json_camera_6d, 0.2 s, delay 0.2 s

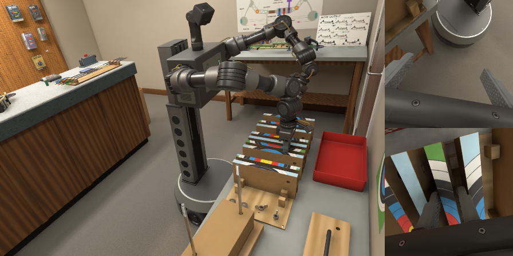R 415 94 1059, 14 85 50, -51 50 -70, 30. L 574 -163 1431, -41 81 43, -6 -50 87, 110. Base. Camera 785, -14 -85 -50
{"right": {"position": [0.415, 0.094, 1.059], "rotation": [0.849, 0.156, -0.505, -0.510, 0.495, -0.704], "gripper": 0.030}, "left": {"position": [0.574, -0.163, 1.431], "rotation": [-0.912, -0.324, -0.251, -0.062, -0.497, 0.865], "gripper": 0.110}, "base": [0.000, 0.000, 0.000]}

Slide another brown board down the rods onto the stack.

{"right": {"position": [0.416, 0.103, 1.064], "rotation": [0.849, 0.153, -0.506, -0.509, 0.496, -0.704], "gripper": 0.030}, "left": {"position": [0.574, -0.163, 1.431], "rotation": [-0.912, -0.324, -0.251, -0.062, -0.497, 0.865], "gripper": 0.110}, "base": [0.000, 0.000, 0.000]}
